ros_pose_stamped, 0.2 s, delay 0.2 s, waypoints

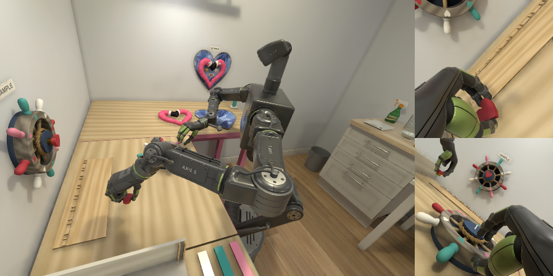R 381 58 65, 39 51 -77, 48 60 64, 32, tips 15 24 124, 23 70 125, 7 71 125, -10 41 66, -21 39 60. L 455 489 96, 1 0 -100, -96 -28 -1, 27, tips 15 -23 124, 24 -67 126, 6 -63 125, -9 -41 57, -22 -41 51. Base. Camera 198 861 609, 6 -85 -52, -98 -16 15
right_pose: {position: {x: 0.3808, y: 0.0575, z: 0.0654}, orientation: {x: 0.309, y: 0.888, z: 0.325, w: 0.105}}
right_gripper: {position: 0.0316}
right_thumb: {thumb_x: 0.0150, thumb_y: 0.0236, thumb_z: 0.1241}
right_index: {index_x: 0.0233, index_y: 0.0698, index_z: 0.1254}
right_middle: {middle_x: 0.0067, middle_y: 0.0706, middle_z: 0.1247}
right_ring: {ring_x: -0.0100, ring_y: 0.0407, ring_z: 0.0657}
right_little: {little_x: -0.0211, little_y: 0.0393, little_z: 0.0598}
left_pose: {position: {x: 0.4547, y: 0.4891, z: 0.0962}, orientation: {x: -0.799, y: 0.602, z: -0.001, w: 0.004}}
left_gripper: {position: 0.0275}
left_thumb: {thumb_x: 0.0150, thumb_y: -0.0226, thumb_z: 0.1244}
left_index: {index_x: 0.0242, index_y: -0.0665, index_z: 0.1256}
left_middle: {middle_x: 0.0062, middle_y: -0.0635, middle_z: 0.1246}
left_ring: {ring_x: -0.0094, ring_y: -0.0406, ring_z: 0.0572}
left_little: {little_x: -0.0215, little_y: -0.0413, little_z: 0.0513}
base: {forward: 0.0000, left: 0.0000, turn_left: 0.000}

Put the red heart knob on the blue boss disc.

right_pose: {position: {x: 0.3812, y: 0.0576, z: 0.0657}, orientation: {x: 0.309, y: 0.888, z: 0.324, w: 0.105}}
right_gripper: {position: 0.0313}
right_thumb: {thumb_x: 0.0152, thumb_y: 0.0236, thumb_z: 0.1240}
right_little: {little_x: -0.0216, little_y: 0.0393, little_z: 0.0591}
left_pose: {position: {x: 0.4534, y: 0.3691, z: 0.0963}, orientation: {x: -0.889, y: 0.458, z: -0.003, w: 0.002}}
left_gripper: {position: 0.0133}
left_thumb: {thumb_x: 0.0176, thumb_y: -0.0391, thumb_z: 0.1204}
left_index: {index_x: 0.0224, index_y: -0.0554, index_z: 0.1228}
left_middle: {middle_x: 0.0062, middle_y: -0.0593, middle_z: 0.1229}
left_ring: {ring_x: -0.0104, ring_y: -0.0415, ring_z: 0.0564}
left_little: {little_x: -0.0212, little_y: -0.0413, little_z: 0.0512}
base: {forward: 0.0001, left: -0.0002, turn_left: 0.000}
